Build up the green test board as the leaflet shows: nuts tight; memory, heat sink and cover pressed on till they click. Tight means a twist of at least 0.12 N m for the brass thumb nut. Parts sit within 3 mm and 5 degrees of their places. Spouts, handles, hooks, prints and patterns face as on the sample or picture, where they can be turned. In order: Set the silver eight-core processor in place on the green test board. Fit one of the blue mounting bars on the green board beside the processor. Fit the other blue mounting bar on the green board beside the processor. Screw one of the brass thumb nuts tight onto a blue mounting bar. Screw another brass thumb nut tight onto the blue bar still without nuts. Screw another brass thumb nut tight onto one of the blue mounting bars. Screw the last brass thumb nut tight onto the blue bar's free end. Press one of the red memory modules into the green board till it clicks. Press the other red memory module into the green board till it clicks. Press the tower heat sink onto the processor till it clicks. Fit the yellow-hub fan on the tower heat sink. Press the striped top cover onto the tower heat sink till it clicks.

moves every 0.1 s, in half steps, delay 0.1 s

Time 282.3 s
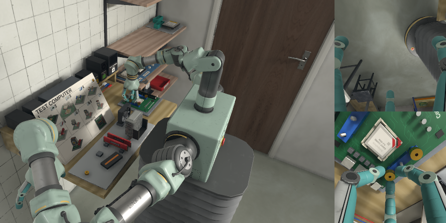C537 R475742591500600500504500400021t500481647i516509647m484509646e540656578 L436679371500600500510500599142t500582647i571459647m429459647e473643315

R504498499500352500500
R502498499501354502500
R502498499501354502500
R502498499501354502500
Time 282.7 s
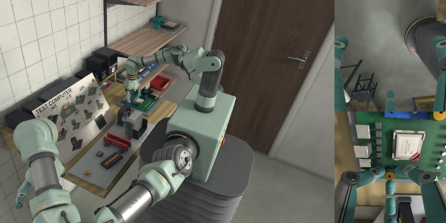C537 R475743591500600500576500435021t500481647i516509647m484509646e539656578 L436679371500600500510500599142t500582647i571459647m429459647e473643315

R502498499500354500500
R502496499500354500500e490490495
R502496499500354500500
R502496499501354502500
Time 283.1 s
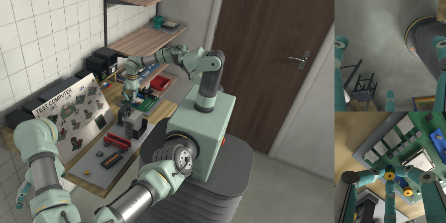C537 R475743591500600500600500501021t500481647i516509647m484509646e539655578 L436679371500600500510500599142t500582647i571459647m429459647e473643315

R502498499501352502500
R504498499500352500500
R504498499500354500500
R502498499500354500500
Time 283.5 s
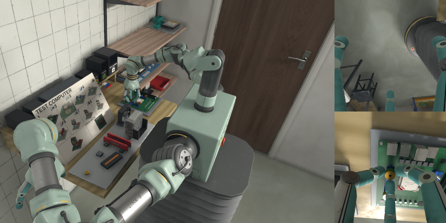C537 R475743591500600500559500581021t500481647i516509647m484509646e539654577 L436679371500600500510500599142t500582647i571459647m429459647e473642315

R502498499500354500500
R502498499500354500500
R502500499500354500500
R502502499501354502500
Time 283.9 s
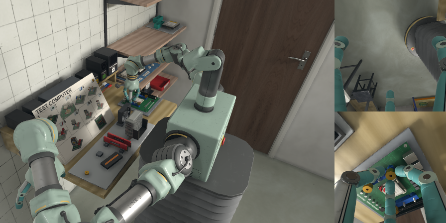C537 R475743590500600500481500598021t500481647i516509647m484509646e538653577 L436679371500600500510500599142t500582647i571459647m429459647e473642315

R502502499501360502500
R502502499500398500500e490496495
hold
R502498499500478500500
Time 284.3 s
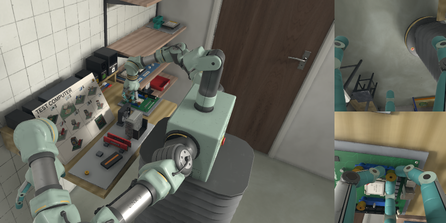C537 R475744591500600500429500570021t500481647i516509647m484509646e538653577 L436679371500600500510500599142t500582647i571459647m429459647e473642315

hold
hold
hold
R502496499500504500500t500505500i495498500m504498500
R502496499500514500500
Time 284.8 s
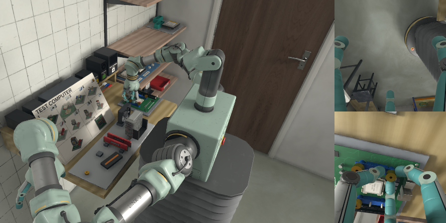C537 R475743590500600500425500567020t500482647i516509647m484509646e538653577 L436679371500600500510500599142t500582647i571459647m429459647e473642315

R502496499500552500500t500505500i495497500
R502498499500594500500t500501500i498499499m501500500
R503498501500626500500t500504498i494497497m505497498
R503498501500640500500t500507496i489495494m509494495
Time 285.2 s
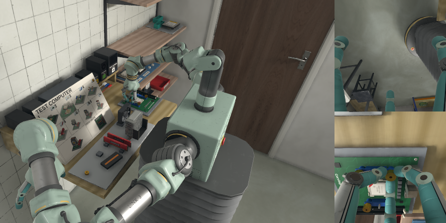C537 R475743590500600500458500591015t500485647i514507647m486508647e538653577 L436679371500600500510500599142t500582647i571459647m429459647e473642315

R503498501500644500500t500509496i487494493m511493494
R503498501500646500500m509494494
R503496501500646500500t500508496
R503496501500646500500i487496494m509494495e497500497
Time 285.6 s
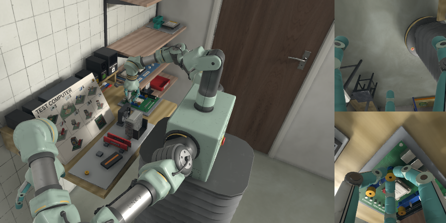C537 R475743591500600500528500596013t500485647i514506647m487507646e538654577 L436679371500600500510500599142t500582647i571459647m429459647e473642315

R504496500500646500500i488496494
R504496499500648500500
R504496499500648500500
R504496499500648500500
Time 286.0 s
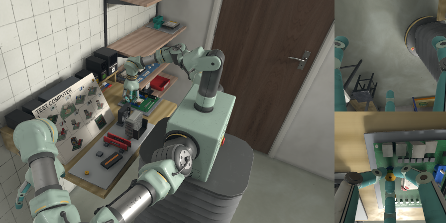C537 R475743591500600500593500536013t500485646i513506647m487507646e538655577 L436679371500600500510500599142t500582647i571459647m429459647e473642315

R504496499500646500500
R504496499500646500500
R504496499500646500500
R504496499500646500500
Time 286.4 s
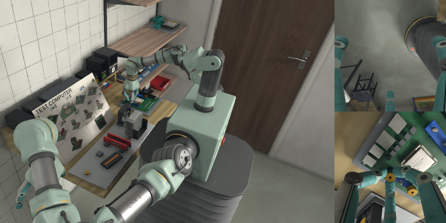C537 R475744591500600500594500465013t500485646i513506646m487507646e539655578 L436679371500600500510500599142t500582647i571459647m429459647e473642315

R504496499500646500500
R504496499500648500500e491504499
R504496499500648500500i489497495
R502496499500648500500
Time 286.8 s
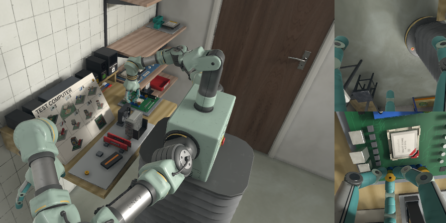C537 R475744591500600500528500404013t500485646i512507646m486507646e540657578 L436679371500600500510500599142t500582647i571459647m429459647e473642315

R502496499500646500500
R502496499500646500500
R502496499500646500500
R502496499500646500500
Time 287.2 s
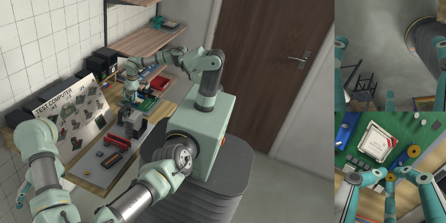C537 R475744591500600500458500409013t500486646i513507647m487507646e540658578 L436679371500600500510500599142t500582647i571459647m429459647e473642315

R502496499500646500500
R502496499500648500500e499504498
R502496499501648502500
R502496499501640502500
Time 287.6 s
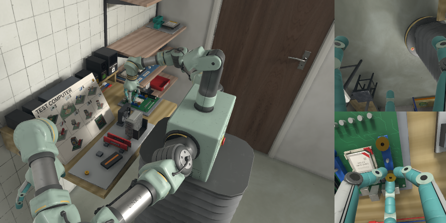C537 R475744591500600500402500479013t500486646i513507647m487507646e540659578 L436679371500600500510500599142t500582647i571459647m429459647e473642315

R502496499500600500500
R502496499500556500500
hold
hold
